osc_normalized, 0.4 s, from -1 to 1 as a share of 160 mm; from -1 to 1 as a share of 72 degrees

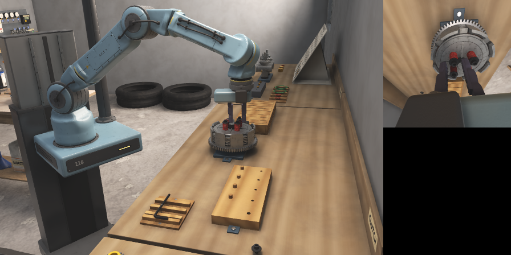R 632 294 112, 0 0 -100, -75 -66 -1, 26. Base. Camera 1305 -438 460, -73 59 -35, 64 77 -5

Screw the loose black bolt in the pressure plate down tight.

[-0.058, 0.020, -0.022, 0.001, -0.001, 0.646, 0.29, 0.000, 0.000, 0.000]
